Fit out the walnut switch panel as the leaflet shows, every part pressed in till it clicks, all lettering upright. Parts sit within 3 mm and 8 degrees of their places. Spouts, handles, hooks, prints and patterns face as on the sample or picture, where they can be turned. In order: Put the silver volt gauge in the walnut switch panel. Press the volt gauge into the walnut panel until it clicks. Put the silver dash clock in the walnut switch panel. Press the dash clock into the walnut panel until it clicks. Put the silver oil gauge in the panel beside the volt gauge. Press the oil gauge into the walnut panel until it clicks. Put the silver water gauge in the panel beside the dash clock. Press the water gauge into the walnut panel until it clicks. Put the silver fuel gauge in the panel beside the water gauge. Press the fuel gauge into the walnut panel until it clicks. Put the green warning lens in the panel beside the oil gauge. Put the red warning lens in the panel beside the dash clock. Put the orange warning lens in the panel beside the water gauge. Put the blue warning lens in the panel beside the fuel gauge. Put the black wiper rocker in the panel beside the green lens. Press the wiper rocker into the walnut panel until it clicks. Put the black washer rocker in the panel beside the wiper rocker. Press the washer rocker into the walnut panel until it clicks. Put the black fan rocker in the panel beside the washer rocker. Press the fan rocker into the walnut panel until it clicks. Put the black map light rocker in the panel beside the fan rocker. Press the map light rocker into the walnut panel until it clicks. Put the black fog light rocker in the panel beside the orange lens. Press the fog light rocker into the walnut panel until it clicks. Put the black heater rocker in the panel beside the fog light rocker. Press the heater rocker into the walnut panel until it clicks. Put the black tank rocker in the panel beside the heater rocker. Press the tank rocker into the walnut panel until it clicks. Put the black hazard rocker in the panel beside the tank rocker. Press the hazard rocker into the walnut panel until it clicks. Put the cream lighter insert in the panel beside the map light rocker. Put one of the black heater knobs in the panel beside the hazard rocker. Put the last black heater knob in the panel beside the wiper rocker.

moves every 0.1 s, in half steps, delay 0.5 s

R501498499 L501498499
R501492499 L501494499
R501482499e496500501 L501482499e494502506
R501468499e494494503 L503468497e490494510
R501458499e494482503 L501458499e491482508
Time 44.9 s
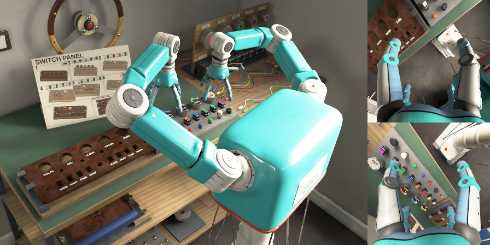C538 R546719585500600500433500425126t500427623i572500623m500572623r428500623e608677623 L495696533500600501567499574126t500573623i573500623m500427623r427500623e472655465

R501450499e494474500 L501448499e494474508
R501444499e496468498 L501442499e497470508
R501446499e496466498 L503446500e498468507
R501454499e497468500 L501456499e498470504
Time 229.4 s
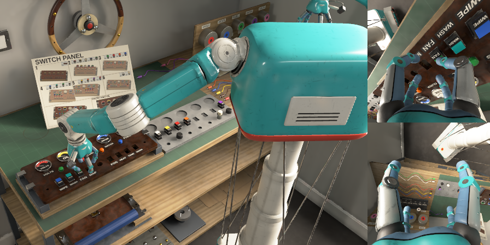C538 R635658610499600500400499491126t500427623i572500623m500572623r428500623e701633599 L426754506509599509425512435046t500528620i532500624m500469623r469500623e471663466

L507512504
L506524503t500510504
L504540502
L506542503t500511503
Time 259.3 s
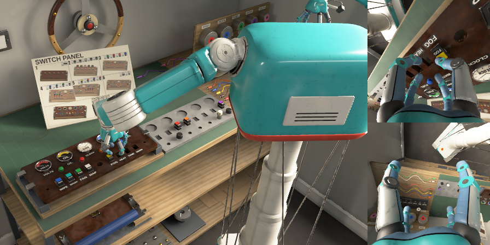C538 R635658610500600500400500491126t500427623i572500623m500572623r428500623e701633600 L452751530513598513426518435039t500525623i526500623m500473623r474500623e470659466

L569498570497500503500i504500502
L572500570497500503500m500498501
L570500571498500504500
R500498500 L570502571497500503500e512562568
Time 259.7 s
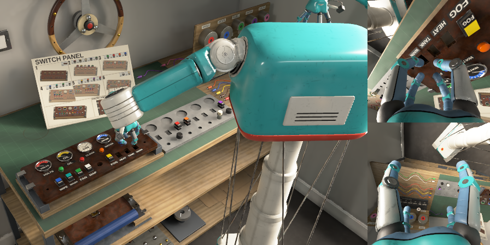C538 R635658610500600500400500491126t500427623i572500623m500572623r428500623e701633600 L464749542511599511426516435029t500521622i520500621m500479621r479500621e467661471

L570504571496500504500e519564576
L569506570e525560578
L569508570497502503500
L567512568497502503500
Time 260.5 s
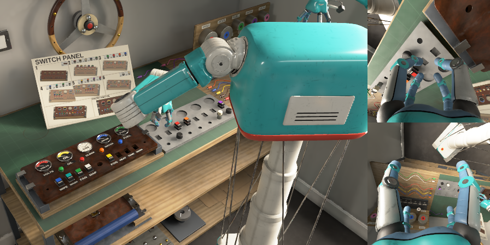C538 R635658610500600500400500491126t500427623i572500623m500572623r428500623e701633599 L495751574506600506425508435036t500524623i524500623m500476623r476500623e469684500

L552520552497500503500
L534518533
L515510513
L503504503
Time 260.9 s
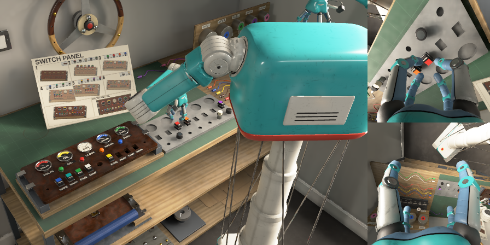C538 R635658611500600500400500491126t500427623i572500623m500572623r428500623e701633599 L510754589503600504424505435036t500524623i524500623m500476623r476500623e478694519

L499502499
hold
L500500497
hold
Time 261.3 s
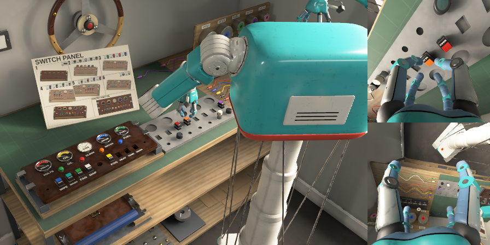C538 R635658611500600500400500491126t500427623i572500623m500572623r428500623e701633600 L520759599502600501424502435036t500524623i524500623m500476623r476500623e487699533

hold
hold
hold
L501514499500500503500
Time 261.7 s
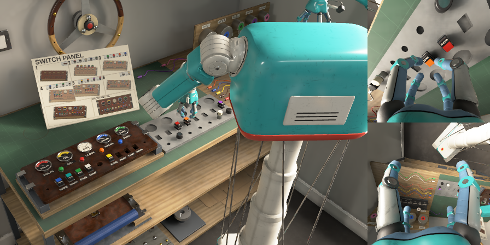C538 R635658611500600500400500491126t500427623i572500623m500572623r428500623e701633600 L520760600502600502424502435036t500524623i524500623m500476623r476500623e488699533

L501528499498500504500
L500532500497500503500
L501526501
L501514499
L500504497
hold
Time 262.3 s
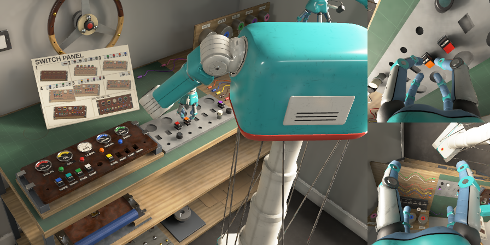C538 R635658611500600500400500491126t500427623i572500623m500572623r428500623e701633600 L520762599500600501424501435036t500524623i524500623m500476623r476500623e488699533

hold
Lt500496500i496500500m500504500r503500500
Lt500495500i495500500r504500500
L500498497t500495500i495500500m500505500
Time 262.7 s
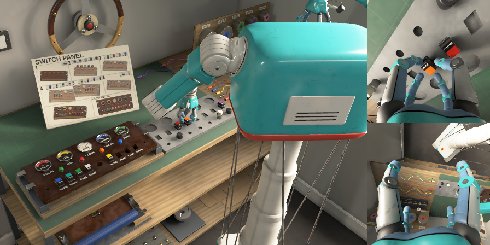C538 R635658611500600500400500491126t500427623i572500623m500572623r428500623e701633600 L520767600500600500424500435036t500524623i524500623m500476623r476500623e491701534

Lt500495500i495500500m500505500r504500500
Lt500495500i499500500m500505500r504500500
Lt500495500i501500499m500505500r504500500
Lt500495500i501500499m500505500r499500500
Lt500499500m500505500
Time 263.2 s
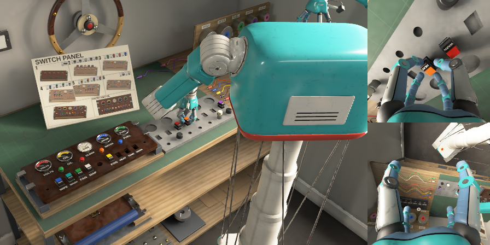C538 R635658611500600500400500491126t500427623i572500623m500572623r428500623e701633600 L520767600500600500424500435030t500521623i522500623m500478623r478500623e491701534

Lt500501500m500505500
Lt500496498i495500498m500506497r507500498
L500490500t500489495i487500495m500513493r515500494
L499478499t500484492i480500491m500519488r521500490
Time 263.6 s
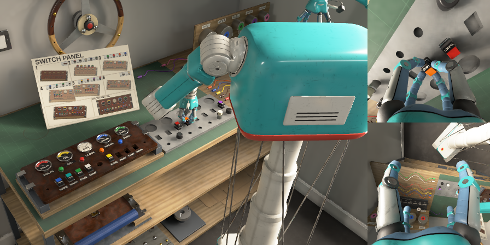C538 R635658611500600500400500491126t500427623i572500623m500572623r428500623e701633600 L520767599500600500424500435019t500516623i521500623m500483623r481500623e491701534

L496456496t500484491i481500490m500519487r520500489
L492440488i481500490m500519488
L475432471
L455434449
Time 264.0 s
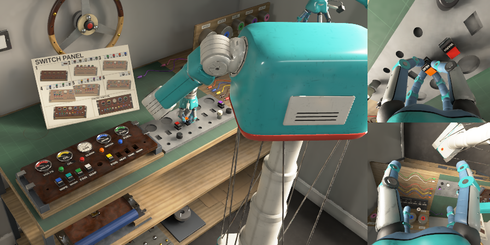C538 R635658611500600500400500491126t500427623i572500623m500572623r428500623e701633600 L520767599500600500424500435015t500515623i521500623m500487624r481500623e491701534

L438452432
L431470425e450470418
L427478423
L427482423
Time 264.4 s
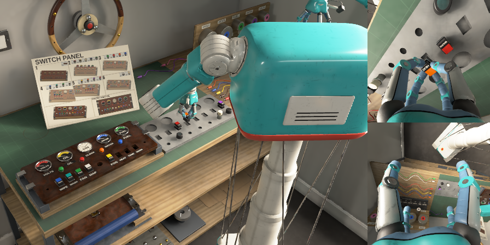C538 R635658611500600500400500491126t500427623i572500623m500572623r428500623e701633600 L519759599500600500424500435013t500514623i519500622m500488623r482500623e487699533

L428486424
L427488423501500499500
L426492422
L426496422i481501490m500518489r520501489e482440417
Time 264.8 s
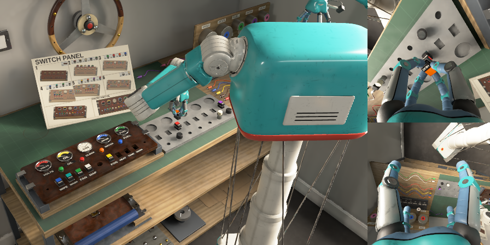C538 R634658611500600500400500491126t500427623i572500623m500572623r428500623e701633600 L507749585500600501424500435013t500514623i519500622m500488623r482500623e476692519

L427498423i481501490r520501489e492444425
L427500423i481501490r520501489
L427500423500500500500i481501490r520501489
L427502423i481502490r520502489
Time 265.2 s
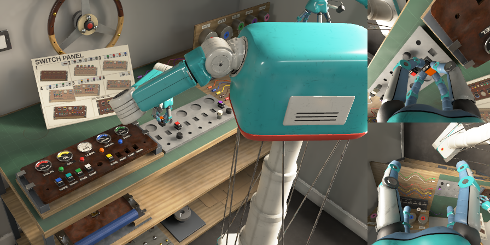C538 R635658611500600500400500491126t500427623i572500623m500572623r428500623e701633600 L490746569500600501424501435013t500514623i519500622m500488623r482500623e467681500

L426502424i480502490r520502489
L428504427501500499500i480502490r520502489
L442514439i480502490r520502489e514488465
L459522456i480502489r520502489
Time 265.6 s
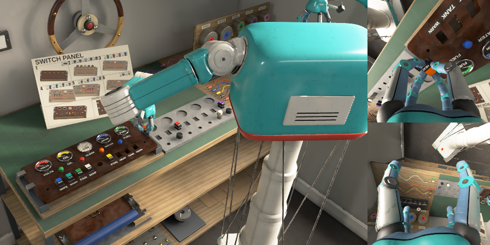C538 R635658610500600500400500491126t500427623i572500623m500572623r428500623e701633600 L474745552500600502424501435013t500514623i519500622m500488623r482500623e464667483

L479518478i480502489r520502489
L493508493i480502489r520502489
L500504500i480502489r520502489
Li480502489r520502489
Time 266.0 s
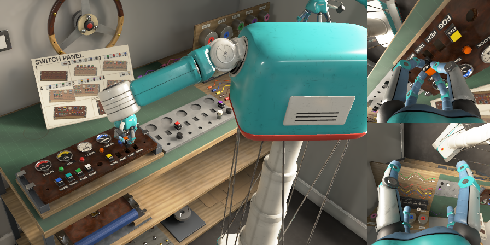C538 R635658610500600500400500491126t500427623i572500623m500572623r428500623e701633600 L458746535501600502424502435013t500514623i519500622m500488623r482500623e466656472

L501500499i480502489r520502489
Li480502489r520502489
Li480503489r520503489
Li480503489r520503489
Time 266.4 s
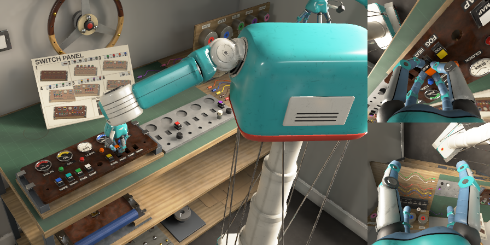C538 R635658610500600500400500491126t500427623i572500623m500572623r428500623e701633600 L452750529501600502424502435013t500514623i519500622m500488623r482500623e467657469

Li480503490r520503489
Li480503490r520503489
L500498500i480503490r520503489
Li480503490r520503489
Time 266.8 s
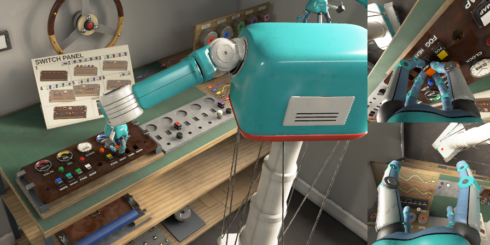C538 R635658610500600500400500491126t500427623i572500623m500572623r428500623e701633600 L452751529501600502424502435013t500514623i519500622m500488623r482500623e467658469

Li480503489r520503489
Li480503490r520503489
Li480503490r520503489
Li480503490r520503489
L501500499i480503490m501517490r520503489
L503500500497500503500i480504490r520503489
L504502502i480504489r520504489
L503504500i480504489r520504489
L501510499i480504489r520504489
L500512500i480504489r520504489
L500510500i480504489r520504489
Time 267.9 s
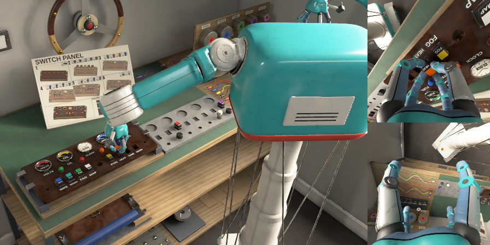C538 R635658610500600500400500491126t500427623i572500623m500572623r428500623e701633600 L452751529501600502424502435013t500514623i519500622m500488623r482500623e467658469

L500506500i480504489r520504489
L500504500i480504489r520504489
Li480504489m501517490r520504489
Li480504489m501517490r520504489
